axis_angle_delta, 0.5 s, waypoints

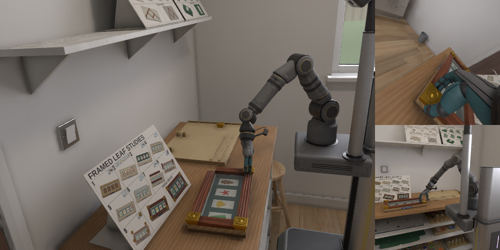R 356 328 57, 0 -1 -100, -6 100 -1, 46, tips 13 11 104, 18 70 105, 3 70 105. Base. Camera 192 1463 702, 33 -87 -36, -94 -32 -7

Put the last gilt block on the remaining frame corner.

position: 0.1 -0.3 1.9; rotation: -0.14 0.00 -0.99 0.5; gripper: 5.5; thumb: 0.0 -0.6 0.0; index: 0.0 0.3 0.0; middle: 0.0 0.2 0.0
base: 0.0 0.0 0.0
